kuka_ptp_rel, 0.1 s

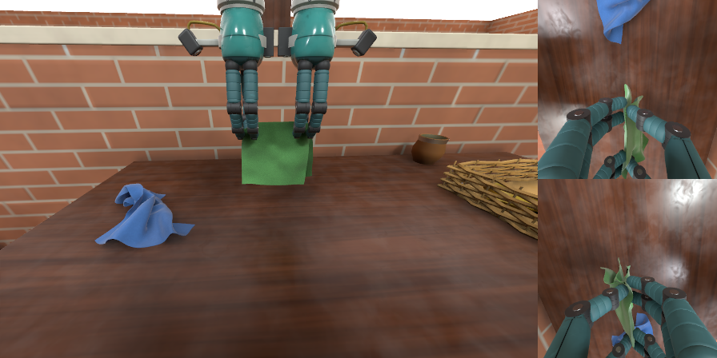R joints 99 40 -77 82 97 -88 -117, 505 -59 190, 0 0 -100, -100 0 0, 0, tips 0 -7 143, 12 7 145, -12 7 145. L joints 101 36 -78 80 97 -88 -116, 503 36 189, 0 1 -100, 100 -1 0, 0, tips 0 7 143, 12 -9 145, -12 -9 145. Torso joints 479. Base. Head 0 29. Camera 199 0 260, 88 0 -48, 0 -100 0

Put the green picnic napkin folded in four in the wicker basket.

R: PTP_REL {A1 0.88, A2 -0.02, A3 -0.36, A4 -2.16, A5 0.78, A6 -0.36, A7 -2.20}
L: PTP_REL {A1 0.81, A2 -1.38, A3 0.28, A4 -3.25, A5 0.38, A6 -0.84, A7 -1.43}
